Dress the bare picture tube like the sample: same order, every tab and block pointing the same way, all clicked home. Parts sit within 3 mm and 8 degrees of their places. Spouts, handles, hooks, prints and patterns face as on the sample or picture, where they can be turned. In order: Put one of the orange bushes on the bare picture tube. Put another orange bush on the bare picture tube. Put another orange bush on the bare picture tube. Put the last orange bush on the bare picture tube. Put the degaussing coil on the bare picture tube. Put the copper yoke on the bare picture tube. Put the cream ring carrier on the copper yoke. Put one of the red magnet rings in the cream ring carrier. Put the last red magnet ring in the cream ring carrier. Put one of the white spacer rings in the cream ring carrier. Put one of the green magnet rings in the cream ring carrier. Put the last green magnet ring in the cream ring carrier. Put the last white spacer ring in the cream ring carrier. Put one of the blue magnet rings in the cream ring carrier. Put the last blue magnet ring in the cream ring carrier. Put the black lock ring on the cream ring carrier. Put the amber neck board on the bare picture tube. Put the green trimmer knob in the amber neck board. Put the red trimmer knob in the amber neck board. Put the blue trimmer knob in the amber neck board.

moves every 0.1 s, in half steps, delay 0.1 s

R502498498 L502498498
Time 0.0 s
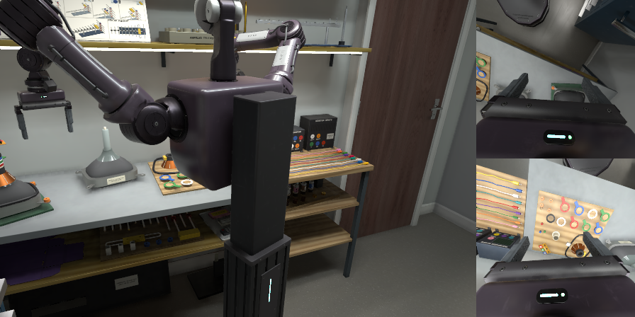C521 R490577613500600500426500433110e548499565 L360574481500600500426500433110e400495416

R505498493
R512500484500502500500 L502500498
R527500471500504500500e529498487
R543498455500508500500e543494473
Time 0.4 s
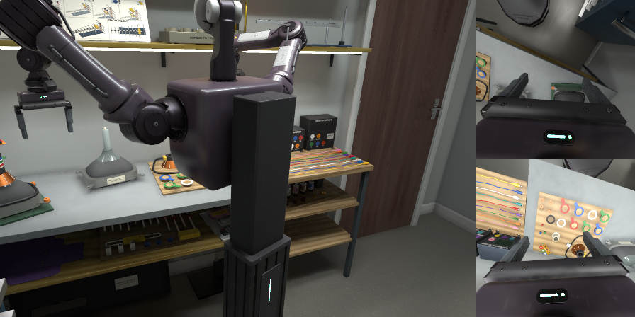C521 R493578610500600500425500434110e552499563 L360574481500600500426500433110e400495416

R555496437500510500500e557492457
R565498424500512500500e568496446
R568498415500514500500e571498435
R566500412500514500500e566498426
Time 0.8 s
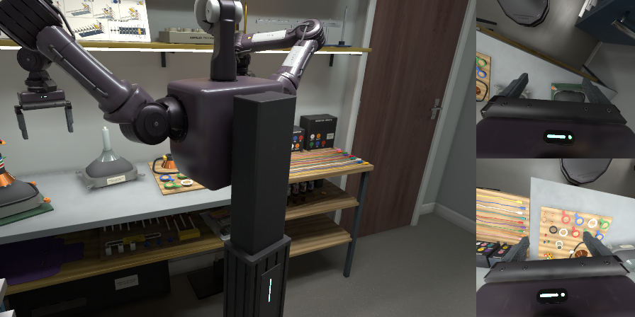C521 R506577595500600500419500441110e568498551 L360574481500600500426500433110e400495416

R557500417500512500500e556502429
R546498426498510498500e548512444
R534498446498508498500e534514464
R522500467
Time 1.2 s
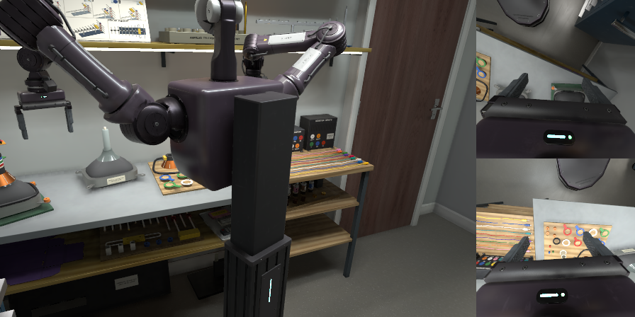C521 R517577579500600500415500448110e580501537 L360574481500600500426500433110e400495417

R512500482500502500500
hold
hold
hold
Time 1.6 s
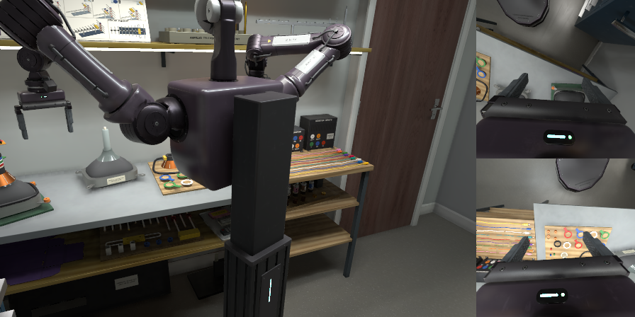C521 R518578577500600500414500448110e582502536 L360574481500600500426500433110e400495417

hold
R504498498
R504496498
hold
R502498498
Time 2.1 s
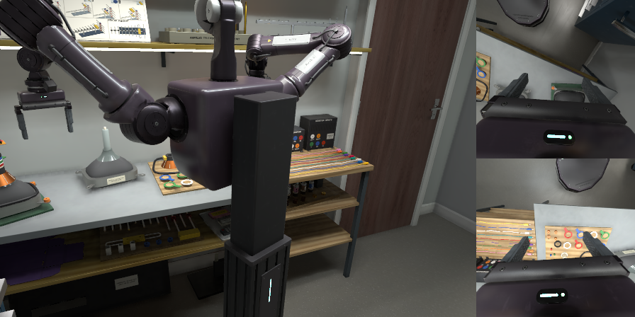C521 R518577577500600500414500448110e582502535 L360574481500600500426500433110e400495417

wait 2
R502498498 L502498498
R502490498e496488502 L502490498e498492502
R502478498e496476504 L502478498e498480502
R502466498e496464504 L502466498e498466504
R502456498e496456504 L502456498e500458504
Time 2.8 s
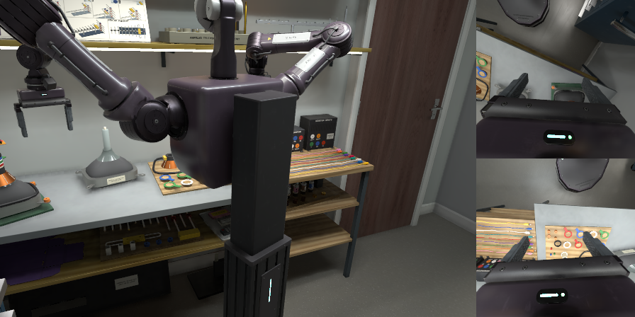C521 R518574577500600500414500448110e582497535 L360570481500600500426500433110e400491416

R502448498e494452501 L502446498e503452506
R502450498e494452501 L502448498e503454506
R502452498e494454503 L502452498e500456504
R502456498e496456504 L502456498e498458504
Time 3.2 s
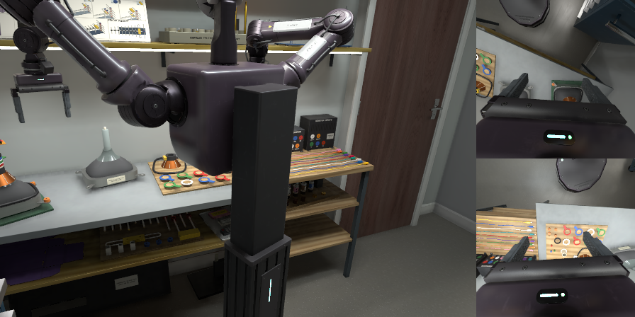C521 R518563577500600500414500448110e582487534 L360559481500600500426500433110e400481417

R502456498e496456504 L500456498e498458504
R502458498e496456504 L502458498e498458504
R502458498e496456504 L502458498e498458504
R502460498e496456504 L502458498e498458504
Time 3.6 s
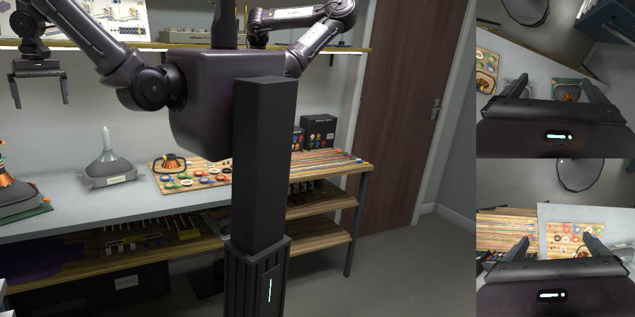C521 R518553577500600500414500448110e582478535 L360550481500600500426500433110e400471417

R502458498e496456504 L502458498e498458504
R502458498e496456504 L502458498e498458504
R502462498e497458506 L502464498e496460502
R502474498e499466510 L502474498e494466501
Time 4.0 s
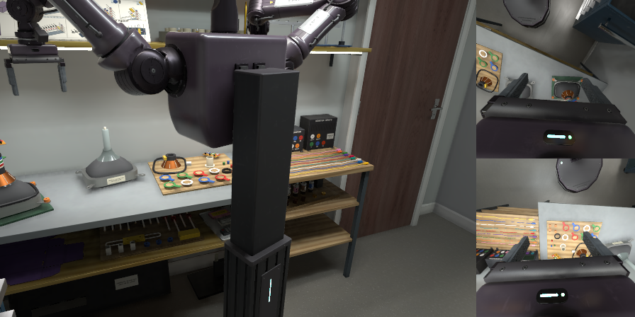C521 R518544577500600500414500448110e582468535 L360540481500600500426500433110e400462417

R502488498 L502486498
hold
hold
hold
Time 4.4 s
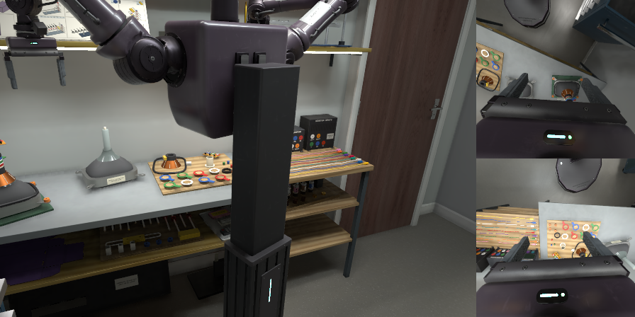C521 R518542577500600500414500448110e582466535 L360538481500600500426500433110e400460417

hold
hold
L502500498
L498506498502502500500
L492514497504506502500
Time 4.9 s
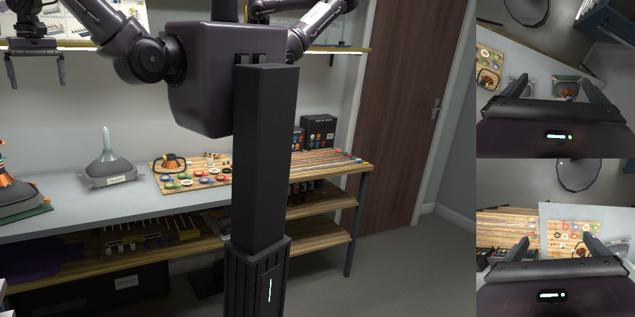C521 R518541577500600500414500448110e582466535 L360539481500600500425500433110e399460416

R502498498 L485524496504508502500
L481536494506510503500
L479546496510514503500
L477554497513516505500e471544473
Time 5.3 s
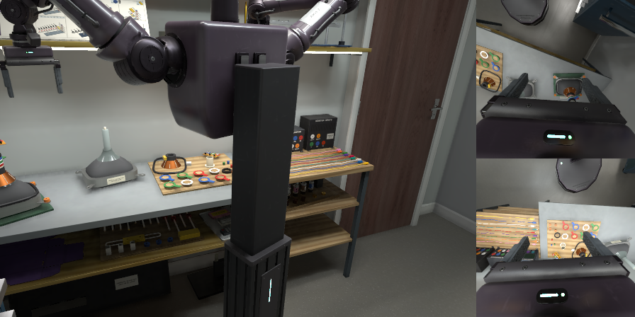C521 R518541577500600500414500448110e582466535 L355547481499600506420502440110e396465413

L476564499515516506500e468552470
L478572503517518506500e470556469
L481580508517518508500e472562467
L485586512519516510500e474572465
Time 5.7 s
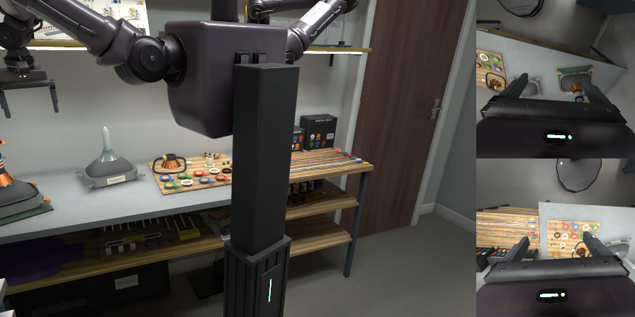C521 R518541577500600500414500448110e582466535 L350563482495598518413505452110e389477405

L494590517522516512500e477580462
L501590522523514511500e482586464
L509590525524512513500e488592465
L517590528524508513500e494600466
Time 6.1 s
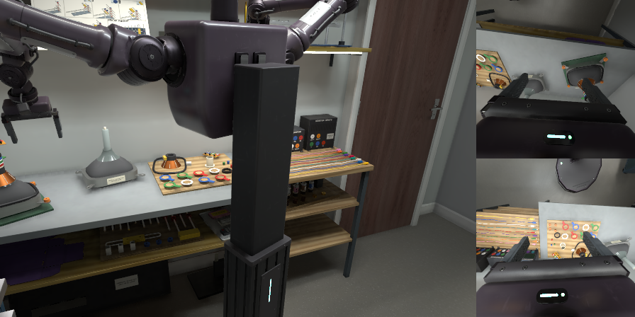C521 R518541577500600500414500448110e582466535 L349584487490593535407504463110e386497397

L524584531524504513500e501600472
L532578532522500516500e511600473
L538572532520496516500
L544564533518492512500
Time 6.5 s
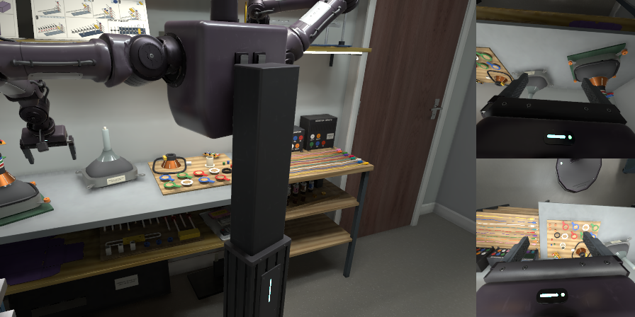C521 R518541577500600500414500448110e582466535 L355602494480585550407500463110e387519391

L550558528515490510500e532602484
L551550526513488509500e539596489
L553544522509484507500e541590493
L555536520505482505500e544584499
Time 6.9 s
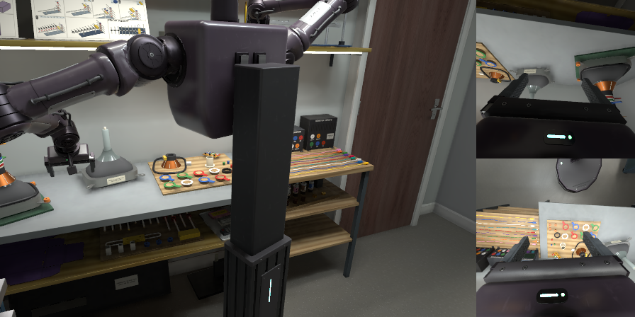C521 R518541577500600500414500448110e582466535 L366614500470578555411498454110e396540388

L556532515502484502500e549578502
L556526512500484500500e549570504
L553522508500484498500e547562506
L549516504498486496500e543552507
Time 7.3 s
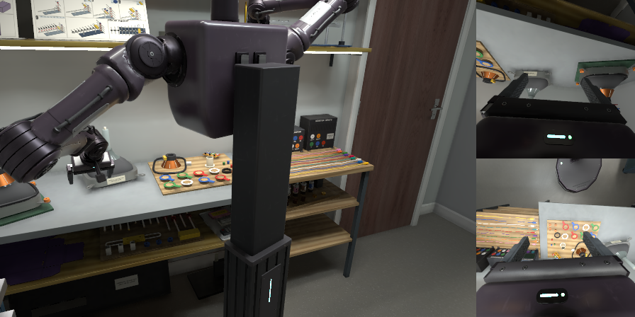C521 R518541577500600500414500448110e582466535 L378621504463578551418498443110e406556389

L545514503495488495500e539544509
L541510503497490494500e535538510
L536508502497492494500e531530508
L528504499498492496500e525522507
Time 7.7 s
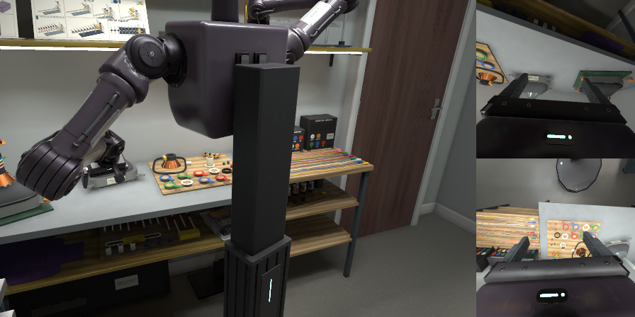C521 R518541577500600500414500448110e582466535 L387623505463581545422500437110e414564391

L520502500498494498500e517516506
L512502499498498498500
hold
hold
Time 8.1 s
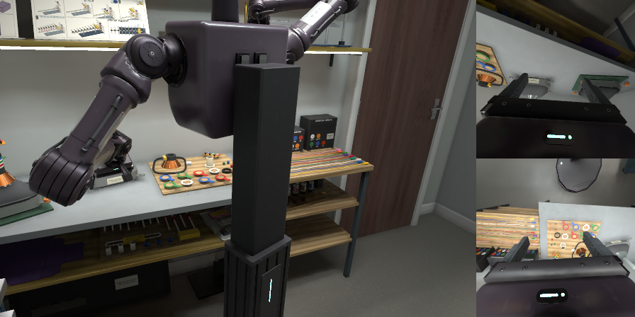C521 R518541577500600500414500448110e582466535 L390624505463582543424500435110e417566392

L502500498
hold
B501500498
B503500491
B506499481
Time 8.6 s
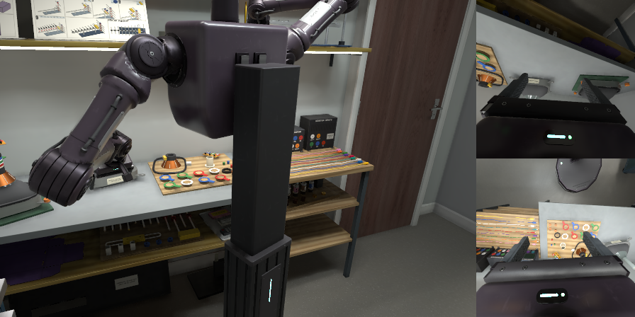C521 R519541577500600500414500449110e582466535 L390624505463582544424500435110e416566393

B510499470
B514499460
B517498452
B519498444
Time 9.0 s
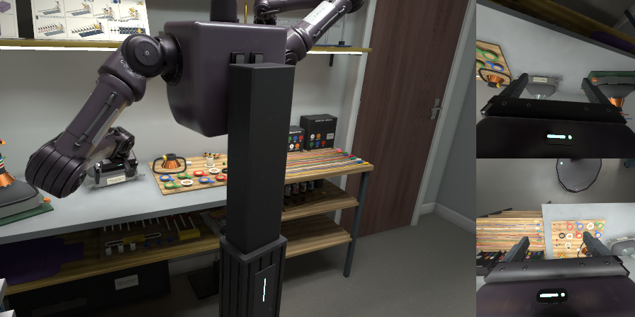C521 R527541578500600500409500458110e587466530 L392624520467582547418500443110e405566408

B521498437
B523497431
B524496427
L502498498 B525496425
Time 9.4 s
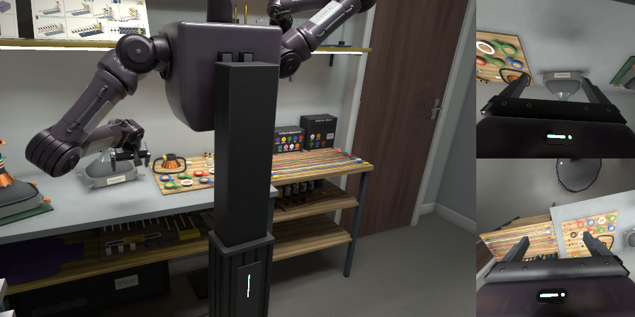C521 R544541578500600500403500477110e594466518 L400624549478582553408500461110e390566438

B526497423
B526497423
B525496425
B524496428
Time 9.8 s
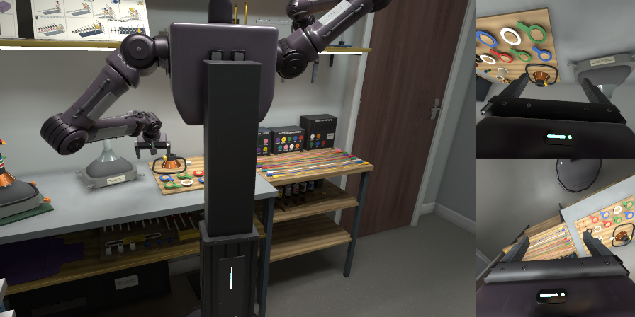C521 R565541575500600500400500501110e598466504 L417624580491582556401500484110e381566474

B523497432
B521498438
B518498445
B515498453
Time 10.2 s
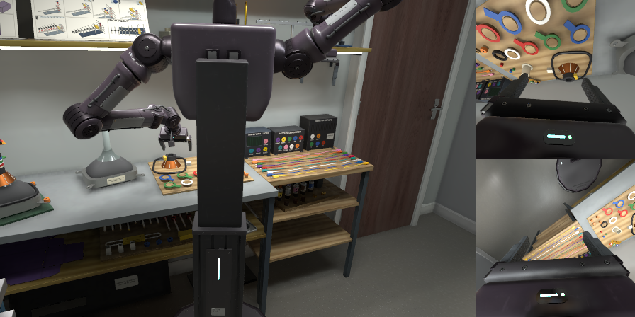C521 R581541567500600500402500521110e599466492 L438624603502582557400500505110e380566505

B513499462
B510499472
B506500482
hold
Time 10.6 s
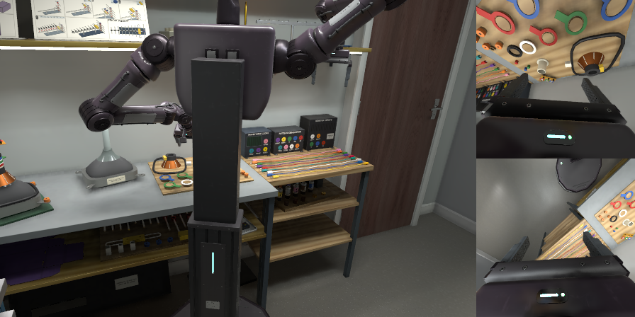C521 R589541562500600500405500532110e598466486 L450624613509582556401500515110e382566519

hold
hold
hold
hold
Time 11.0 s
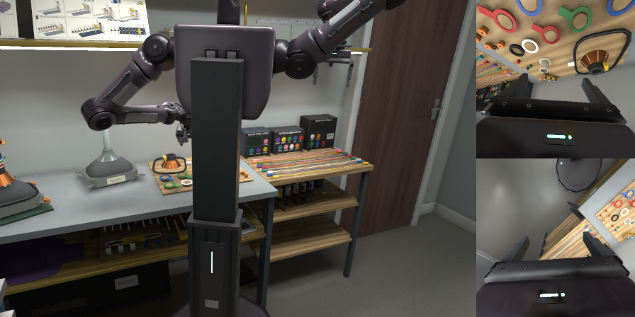C521 R588541561500600501405500532110e598466486 L450624613509582557401500516110e382566519

hold
L508504499498498500460
L516508500498496500460
L530514500496494500460
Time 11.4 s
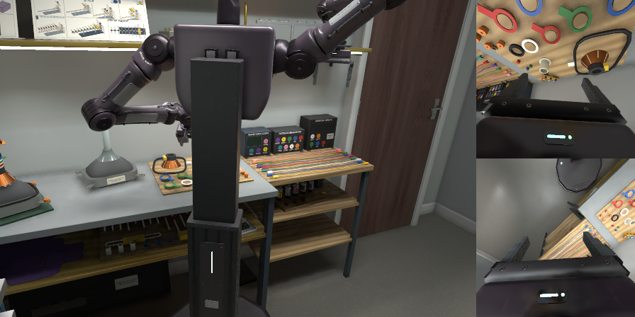C521 R589541562500600500405500532110e598466486 L452624613508583556401500515110e383568521

L545520503492490501500
L563528507490486501500
L578536509488482499460
L584540508488482499460
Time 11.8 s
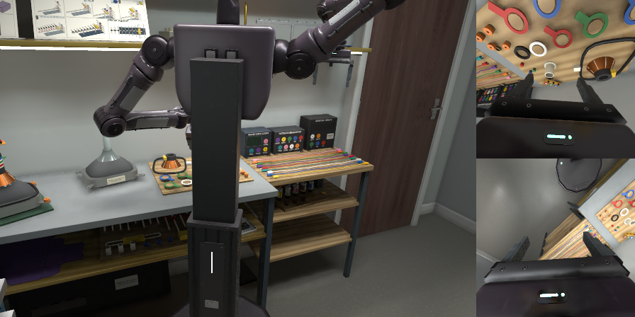C521 R589541561500600500405500532110e598466486 L463630615503586551400500506074e394577531

L584540508488482499467
L584538508486482500500
L583538506486482500500
L577536505488482497500
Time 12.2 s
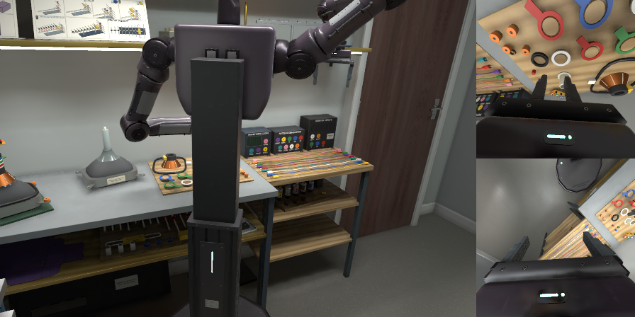C521 R589541562500600500405500532110e598466486 L483639617496591542400500491034e413584544

L567536504490484497500
L553538504492488497500
L537538504496492498500
L518532502498496498500
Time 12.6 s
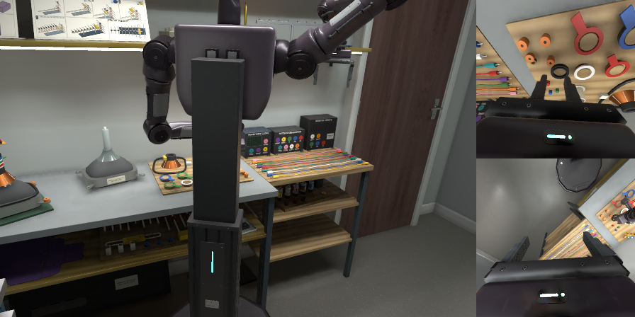C521 R589541562500600500405500532110e598466486 L497648619493594534402500480034e428586549

L504520498
L498508496
L498502498
hold
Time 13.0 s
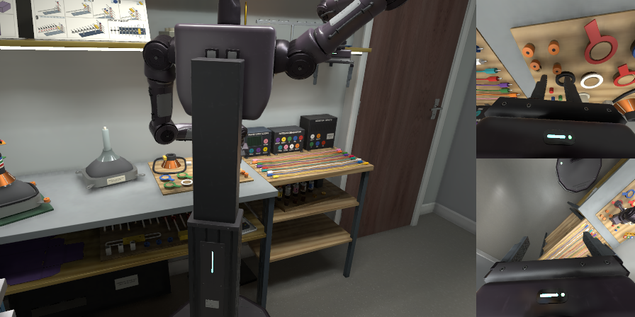C521 R589541562500600500405500532110e598466486 L498652619493594533402500479034e429587549

hold
hold
hold
hold
